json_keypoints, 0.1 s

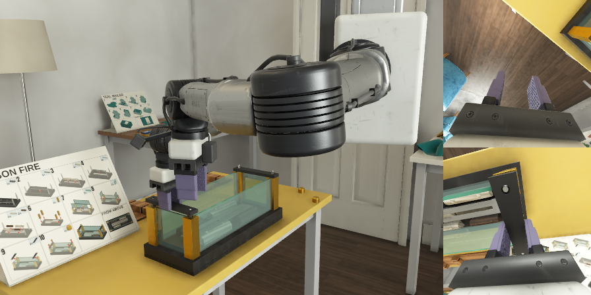R 495 112 976, 2 0 -100, 38 93 0, 29. L 340 360 1109, 0 0 -100, -1 -100 0, 44. Base. Camera 74 1080 1369, 27 -94 -23, -96 -27 -3
{"right": {"points": [492.6, 112.5, 1095.8, 485.9, 89.2, 975.7, 504.5, 135.0, 975.9]}, "left": {"points": [339.4, 360.9, 1228.9, 339.6, 328.5, 1109.0, 340.1, 392.5, 1108.8]}, "base": [0.0, 0.0, 0.000]}

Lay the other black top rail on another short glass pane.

{"right": {"points": [492.5, 112.5, 1090.8, 491.4, 102.8, 970.7, 499.0, 121.4, 970.9]}, "left": {"points": [339.5, 360.9, 1228.9, 339.6, 328.5, 1109.1, 340.1, 392.5, 1108.8]}, "base": [0.1, -0.1, 0.000]}
